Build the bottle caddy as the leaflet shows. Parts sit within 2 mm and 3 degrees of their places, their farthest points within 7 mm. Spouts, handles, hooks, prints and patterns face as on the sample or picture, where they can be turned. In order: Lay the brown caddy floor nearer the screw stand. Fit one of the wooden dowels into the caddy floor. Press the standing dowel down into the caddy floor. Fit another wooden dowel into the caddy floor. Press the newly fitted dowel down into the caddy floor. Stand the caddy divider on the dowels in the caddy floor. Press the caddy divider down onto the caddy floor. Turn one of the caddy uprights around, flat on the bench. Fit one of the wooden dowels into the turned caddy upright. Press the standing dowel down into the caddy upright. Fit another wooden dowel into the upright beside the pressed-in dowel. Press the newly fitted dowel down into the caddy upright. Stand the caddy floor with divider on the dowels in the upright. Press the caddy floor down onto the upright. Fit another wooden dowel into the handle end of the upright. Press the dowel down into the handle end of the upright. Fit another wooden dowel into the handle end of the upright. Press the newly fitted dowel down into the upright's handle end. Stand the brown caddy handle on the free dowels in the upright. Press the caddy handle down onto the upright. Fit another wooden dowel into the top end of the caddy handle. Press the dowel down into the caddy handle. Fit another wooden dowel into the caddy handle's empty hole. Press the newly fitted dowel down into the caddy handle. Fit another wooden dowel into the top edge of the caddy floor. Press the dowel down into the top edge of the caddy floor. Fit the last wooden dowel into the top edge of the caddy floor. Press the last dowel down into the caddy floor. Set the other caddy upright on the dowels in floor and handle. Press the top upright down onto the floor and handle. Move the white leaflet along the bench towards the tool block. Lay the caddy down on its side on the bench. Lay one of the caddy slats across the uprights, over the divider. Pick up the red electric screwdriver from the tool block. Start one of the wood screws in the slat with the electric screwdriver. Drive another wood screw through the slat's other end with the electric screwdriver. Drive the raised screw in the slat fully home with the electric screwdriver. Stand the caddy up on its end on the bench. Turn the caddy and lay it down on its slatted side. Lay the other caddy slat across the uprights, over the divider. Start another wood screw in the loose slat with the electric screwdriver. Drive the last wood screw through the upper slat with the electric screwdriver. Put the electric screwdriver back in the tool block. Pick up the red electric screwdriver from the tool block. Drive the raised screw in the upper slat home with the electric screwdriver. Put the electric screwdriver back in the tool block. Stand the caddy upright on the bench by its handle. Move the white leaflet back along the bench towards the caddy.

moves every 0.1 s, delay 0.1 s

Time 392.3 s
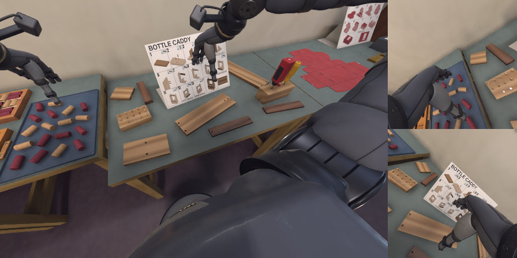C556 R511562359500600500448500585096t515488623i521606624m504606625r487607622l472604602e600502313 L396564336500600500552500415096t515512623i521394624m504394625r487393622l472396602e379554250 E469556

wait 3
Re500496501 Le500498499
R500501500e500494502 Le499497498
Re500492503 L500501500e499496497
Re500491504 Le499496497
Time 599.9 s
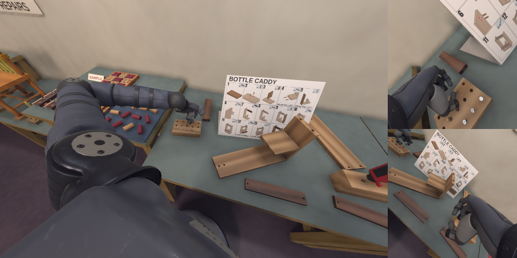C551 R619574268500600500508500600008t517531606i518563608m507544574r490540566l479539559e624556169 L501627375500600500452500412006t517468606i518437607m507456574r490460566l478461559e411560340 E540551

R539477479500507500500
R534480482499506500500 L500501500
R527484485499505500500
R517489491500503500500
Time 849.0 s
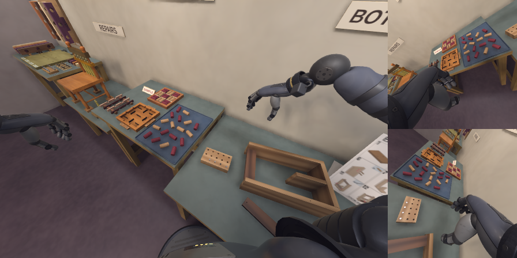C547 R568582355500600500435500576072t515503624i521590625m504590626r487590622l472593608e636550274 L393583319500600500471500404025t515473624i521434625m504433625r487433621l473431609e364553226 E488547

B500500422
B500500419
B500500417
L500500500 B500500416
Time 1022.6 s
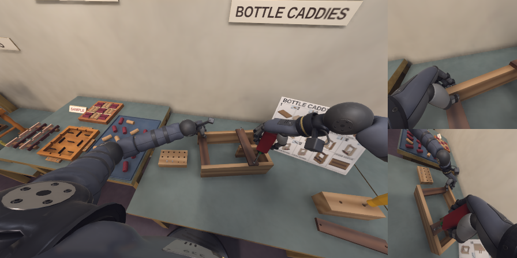C547 R568596326500600501433499574035t503522622i522569625m505573625r488577622l473568609e635556248 L518640377543590503506501400013t516470624i522441625m504441625r488441621l472442609e425601319 E520547

Lt500486496m500503498r500504498l501500500
R504520500
hold
R504520500
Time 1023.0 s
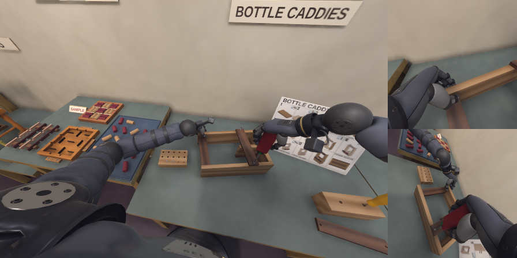C547 R567596326500600501433499574035t503522622i522569625m505573625r488577622l473568609e635556248 L518640377543590503506501400013t515470624i522441625m504441625r487441621l472441609e425601319 E520547

hold
hold
R505520501
hold
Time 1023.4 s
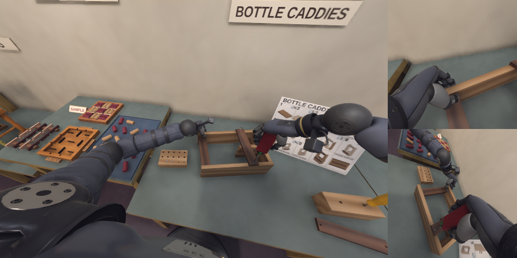C547 R567597326501600501433499574034t502522622i522568625m505573625r488577622l473568609e635557248 L518640377543590503506501400013t515470624i522441625m504441625r487441621l472441609e425601319 E520547

R504520500
hold
R504520500
hold
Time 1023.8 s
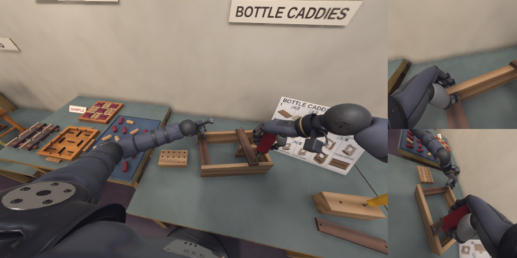C547 R568597326501600501433499574034t501521622i522568625m505573625r488577622l473568609e635557248 L518640377543590503506501400013t515470624i522441625m504441625r487441621l472441609e425601319 E520547

R504520500
hold
R504520500
hold
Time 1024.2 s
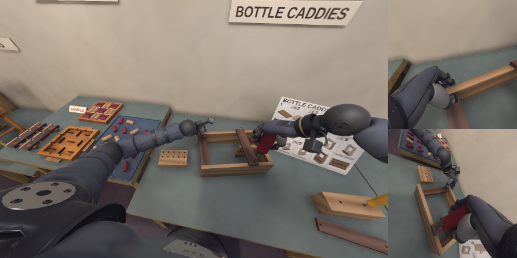C547 R568597326501600501433499574034t500521622i522567624m505573625r488577622l473568609e635557248 L518640377543590503506501400013t515470624i522441625m504441625r487441621l472441609e425601319 E520547

hold
R502509500499501501500
R501501500500500500500
R501498501
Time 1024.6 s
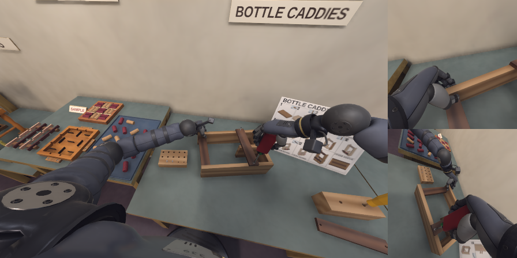C547 R567597325501600501432500573034t499521622i522566624m505572625r488577622l473568609e635557247 L518640377543590503506501400013t515470624i521442625m504441624r487441621l472441609e424601319 E520547

R500496501
R500492500t514536489i498484495
R499488500
R499485500t506535488i498479493m500488496
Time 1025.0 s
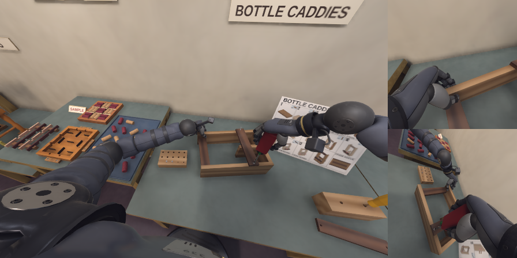C547 R567595325501600501432500574036t508521623i522571625m505573626r487575622l473568609e635556247 L518640376543590503506500400013t515470624i521442625m504441624r487441621l472441609e424601318 E520547

R500486500
R500492500t504535488r501496499 Lt501485495r501502499l500499500
hold
hold
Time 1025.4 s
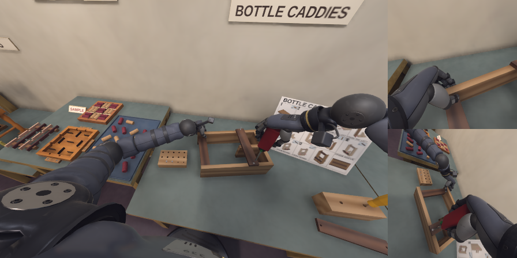C547 R567591325501600501433500574035t505521623i521570625m504573626r487576622l473568609e635554247 L518640376543590503506500400013t515470624i521442625m504441624r488441621l472441609e424601318 E520547

Rt505535489 Lt501490498i499505498m500501500r500502499
hold
Rt504534489
hold
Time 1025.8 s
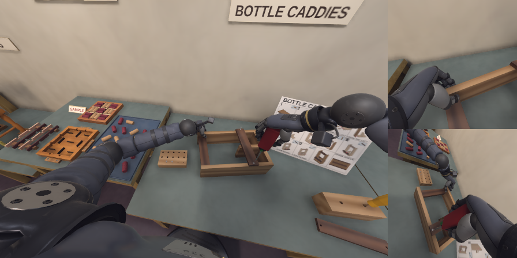C547 R567591325501600501433500574035t504521623i521570625m504573626r488576622l473568609e635554247 L518640376543590503506500400014t515470624i521442625m504440625r488441621l472440609e424601318 E520547

Rt504534489i500481494
hold
hold
R499498505t504534489r501495499
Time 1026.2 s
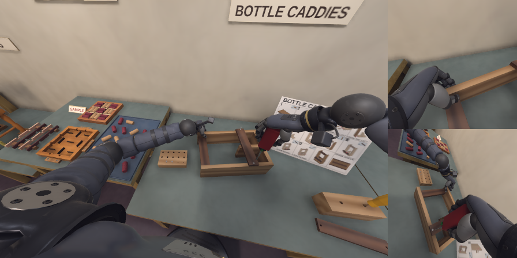C547 R567591325501600501433500574035t502522622i523569625m505573626r488577622l473568609e635554247 L518640376543590503506500400014t515470624i521442625m504440625r487441621l472440609e424601318 E520547

R499496511
R498492522500501501500
R499489532
R498488541500501501500
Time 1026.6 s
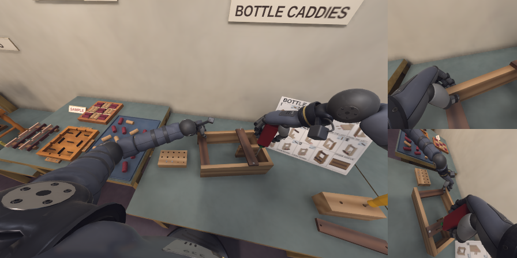C547 R566589332500600501433499574034t500522622i523569625m505573626r488578622l473568609e632554255 L518640376543590503506501400014t515470624i521441625m504440625r487441621l472440609e424601318 E520547

R498488546500501501500e481492536
R498489549500501501500
R498490550500501501500
R498493550500501501500
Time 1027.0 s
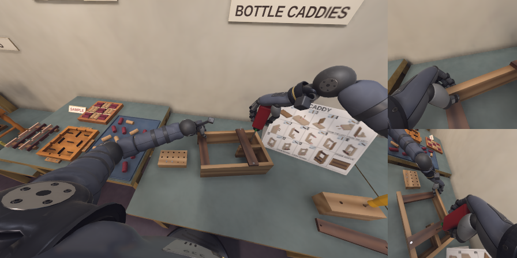C547 R566584352498600500434499575034t500522622i523569625m505573626r488578622l473568609e622552270 L518640376543590503506500400014t515470624i521441625m504440625r487441621l472440609e424601318 E520547

R498495550500501501500t505533490r500495499
R499499544500500501500 Lt501489497m500502499r500501500
R499502535500500501500
R499503523 Li500506498
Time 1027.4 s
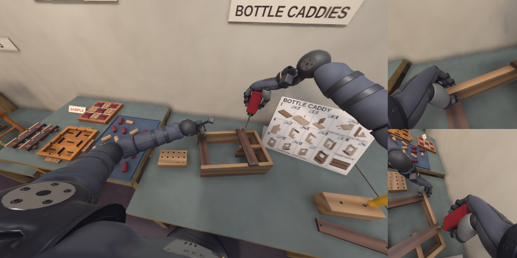C547 R565583371496600498434498575034t499522622i523568625m505573626r488578622l473568609e609552283 L518640376543590503506500400014t515470624i521441625m504440625r487440621l472440609e424601318 E520547

R500503513 Lt501487496i500507498r500502499
R500502505 Lt501489497i500506498
Li500505498
hold
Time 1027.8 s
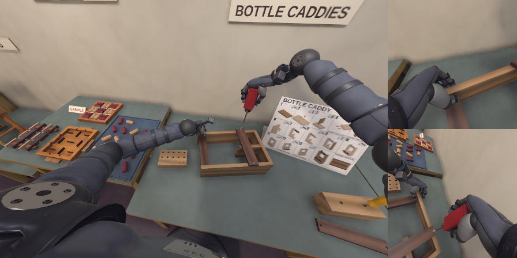C547 R565585377495600498435498576034t499522622i523568625m505573626r488578622l473568609e606552286 L518640376543590503506500400014t515470624i521441625m504440625r487440621l472440609e424601318 E520547

R500499500
hold
Lt501488496i499507498
Lt501486496m500503499
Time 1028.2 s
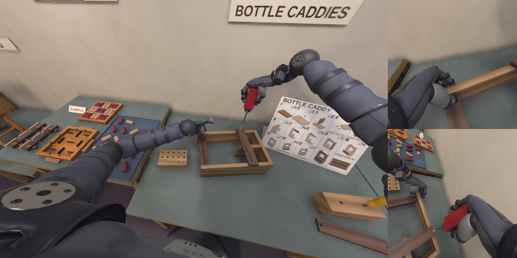C547 R565585377496600499435498576034t498522622i523567625m505573626r488578622l473568609e606552286 L518640376543590503506500400013t515470624i521442625m504441624r487440621l472440609e424601318 E520547

Lt501485495i499509497m500504498
hold
hold
R500498499
R500497499
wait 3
R500502500500500501500e501500499
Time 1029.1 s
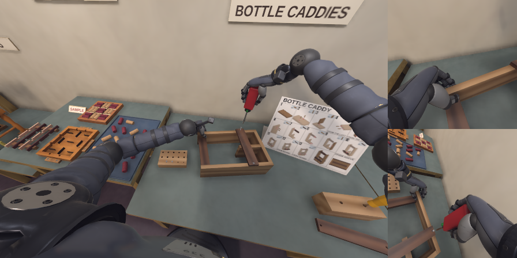C547 R565585377496600499435498576034t498522622i523567625m505573626r488578622l473568609e606552286 L518640376543590503506500400013t515470624i521442625m504441624r487440621l472440609e424601318 E520547

R500505499e502500499
R501507499499500502500
R501508499
R500507499
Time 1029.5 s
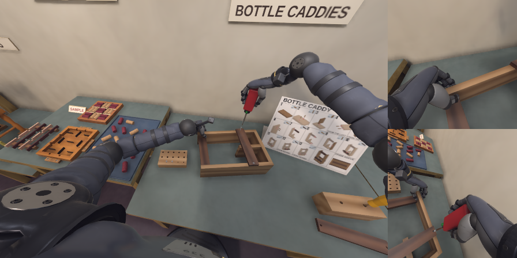C547 R565588376493600498435497576034t498522622i523567625m505573626r488578622l473568609e606553286 L518640376543590503506500400013t515470624i521442625m504441624r487440621l472440609e424601318 E520547

R500505499500500500500
R500504499t508533490i498484495m500488496
R500504500
R500503500
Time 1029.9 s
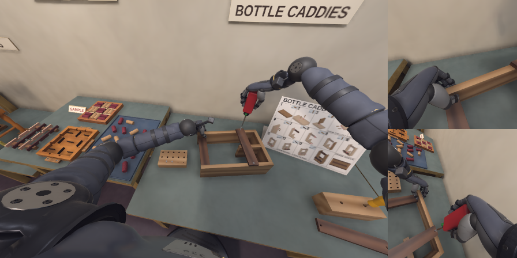C547 R565590376493600497435497576034t498522622i522568625m505573625r488578622l473568609e607555286 L518640376543590503506500400013t515470624i521442625m504441624r487440621l472440609e424601318 E520547

R499502499
R499501499
hold
R500501500
hold
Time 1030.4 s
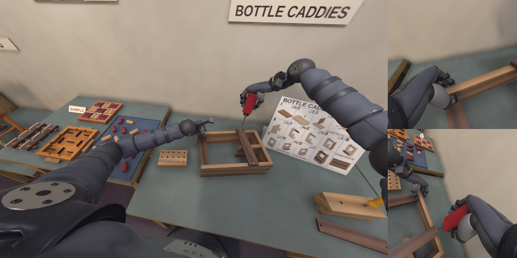C547 R565591376493600498435497576034t498522622i522568625m505573625r488578621l473568609e607555286 L518640376543590503506501400013t515470624i521442625m504441624r487440621l472440609e424601318 E520547

Rt510533490
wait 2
R500502500
R500505500
R500508499
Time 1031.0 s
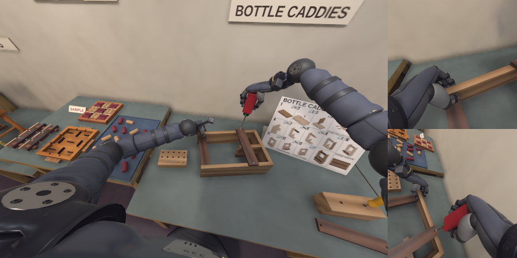C547 R565591377493600498435497576034t498522622i522568625m505573625r488578621l473568609e607555286 L518640376543590503506501400013t515470624i521442625m504441624r487440621l472440609e424601318 E520547

R500511499
R501514500
R501516500
R501517500t519536490i499485495m499489497r500495500
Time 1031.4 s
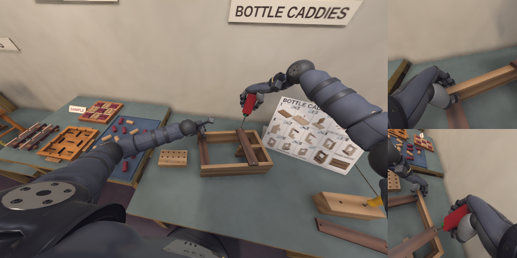C547 R565592377493600499435496576033t497522621i522567625m505573625r488578621l473568609e607556286 L518640377543590503506501400013t515469624i521441625m504441624r487440621l472440609e424601319 E520547

R501519501
R502520501
R501521501
R501521500
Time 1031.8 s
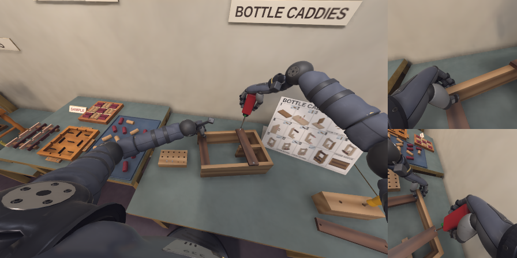C547 R565592377494600500434496575034t500521622i522567625m505573625r488577622l473568609e607556287 L518640377543590503506501400013t515469624i521441625m504441624r487440621l472440609e424601319 E520547

R501522500
R502522501 Lt500488496i500507497m500502499
R502522501 Lt500490498i500506498m500501500r501501500
R502522501
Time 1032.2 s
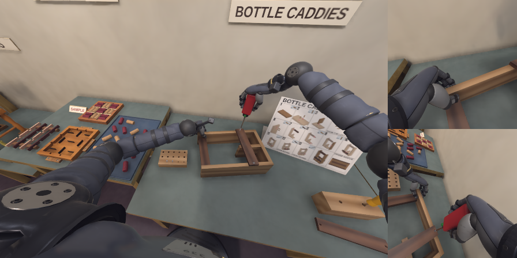C547 R565593377494600500434496575034t500521622i522567625m505573625r488577622l473568609e607557287 L518640377543590503506501400014t515470624i521441625m503440624r487440621l472440609e424601319 E520547

R502523501
Lt500490497
R502523501
R502523501
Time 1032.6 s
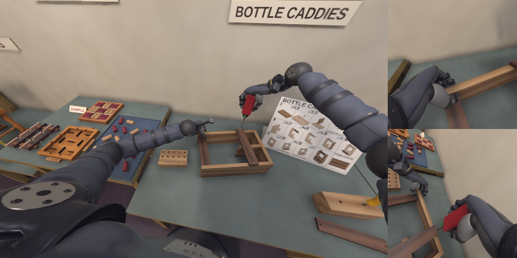C547 R565593377494600500434496575034t499521622i522567625m505573625r488577622l473568609e607557287 L518640377543590503507501400014t515470624i521441625m503440625r488440621l472440609e424601319 E520547

R502523501
R502524501
hold
R503524501
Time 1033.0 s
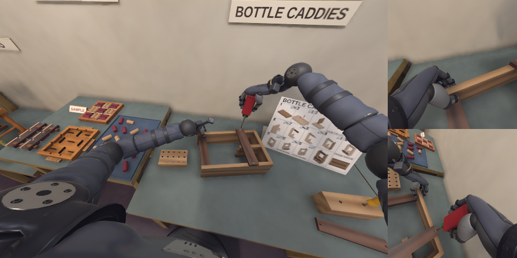C547 R565593377494600500434496575034t499521622i522567625m505573625r488577622l473568609e607557287 L518640377543590504507501400014t515470624i521441625m503440625r488440621l472440609e424601319 E520547

hold
R503524501
R502524501
R502524501
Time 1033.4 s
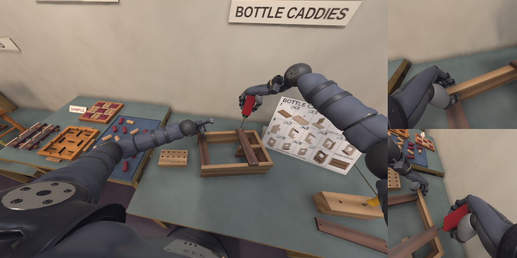C547 R565594377494600500434496575034t499521622i522567625m505573625r488577622l473568609e607557287 L518640377543590504507501400014t515470624i521441625m503440625r488440621l472440609e425601319 E520547

hold
R503524501
R503524501
R503525501
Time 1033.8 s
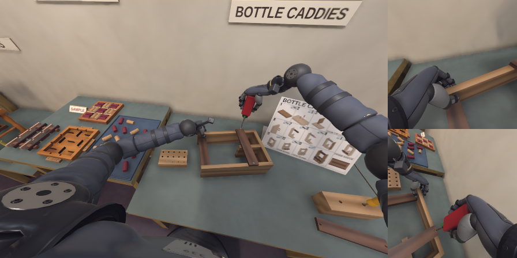C547 R565594377494600500434496575034t499521622i522567625m505573625r488577622l473568609e607557287 L518640377543590504507501400014t515470624i521441625m503440625r488440621l472440609e425601319 E520547

hold
hold
Lt502488497i499507498m501504499
R503524502
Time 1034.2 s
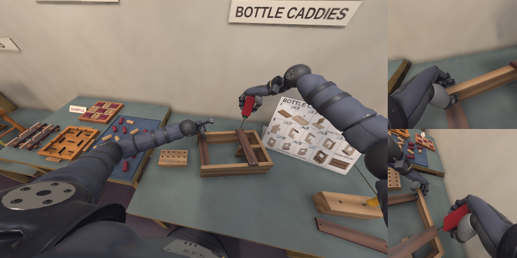C547 R565594377494600500434496575034t499521622i522567625m505573625r488577622l473568609e607558287 L518640377543590504507501400014t515470624i521441625m503440625r488440621l472440609e425601319 E520547

R503525502
hold
hold
hold
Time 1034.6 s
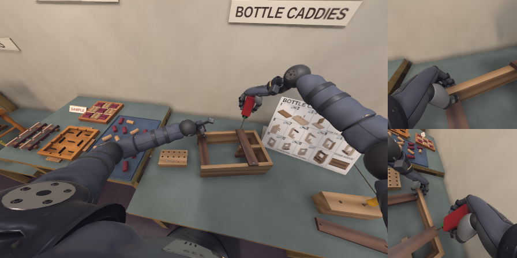C547 R565595377494600499434496575034t499521622i522567624m505573625r488577622l473568609e607558287 L518640377543590504507501400014t515470624i521441625m504441625r488440621l472440609e425601319 E520547

R503525501
hold
hold
hold
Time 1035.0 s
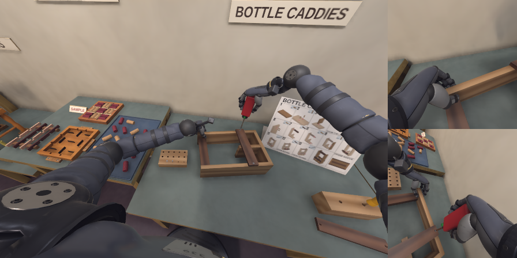C547 R565595377494600499434496575034t499521622i522566624m505573625r488577622l473568609e607558287 L518640377543590504507501400014t515470624i521441625m504441625r488440621l472440609e425601319 E520547

R503525502
hold
hold
hold
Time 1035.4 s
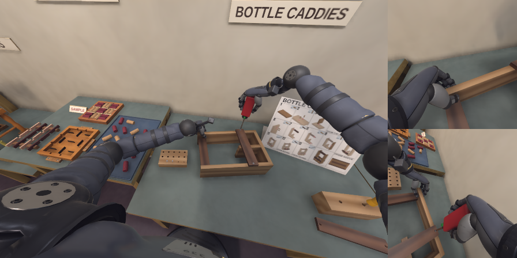C547 R565595377494600499434497575034t499521622i522566624m505572625r488577622l473568609e607558287 L518640377543590504506501400014t515470624i521441625m504441625r488440621l472440609e425601319 E520547

hold
R503524502
R503525502
hold
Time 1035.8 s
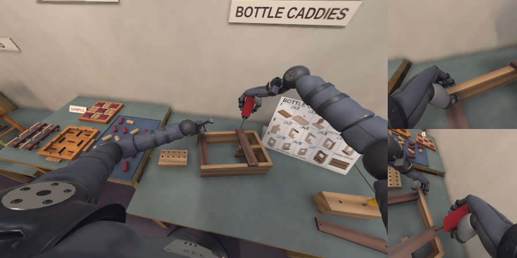C547 R565596377494600499434497575033t498521622i522566624m505572625r488577622l473568609e607558287 L518640377543590504506501400014t515470624i521441625m504441625r488440621l472440609e425601319 E520547

hold
hold
hold
R503524502 Lt503487496r499501500
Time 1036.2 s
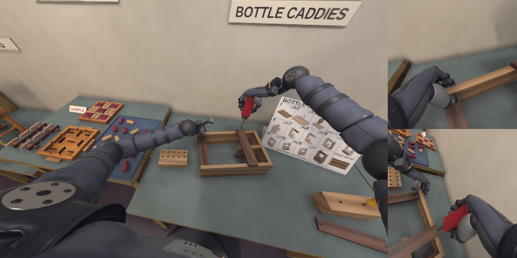C547 R565596377494600499433497575033t498521622i522566624m505572625r488577622l473568609e607558287 L518640377543590504506501400014t515470624i521441625m504441625r488440621l472440609e425601319 E520547

R503525502
Lt504485496i500508497m500504498
Lt504483495i500509497m500505498r500502499
Lr500503499
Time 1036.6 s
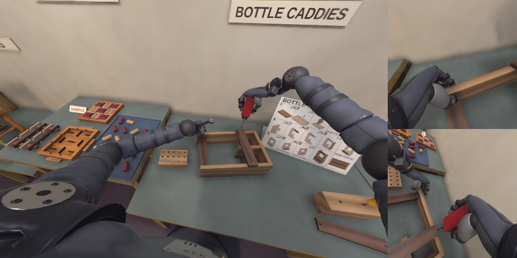C547 R565596377494600499434497575033t498521622i522566624m505572625r488577622l473568609e607559287 L518640377543590504506501400013t515470624i521442625m504441625r487440621l472440609e425601320 E520547

hold
Lr500502499
hold
hold
